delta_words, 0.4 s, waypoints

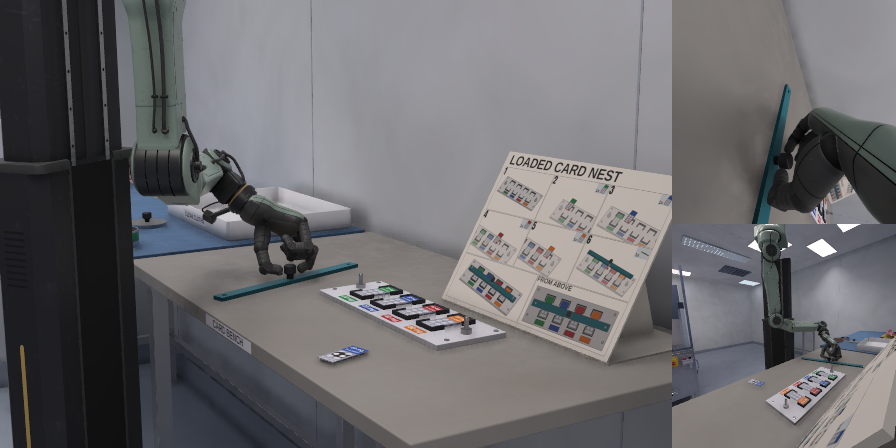R -90 457 1874, 25 82 -51, 90 0 44, 17, tips 22 31 129, 23 81 130, 8 53 89, -13 48 80. Base. Camera 1326, 0 19 98, 100 1 0

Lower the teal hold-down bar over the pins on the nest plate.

R near 1 tipaway 0 close 8t500504500i501492500m500500500r500500500 B500500500
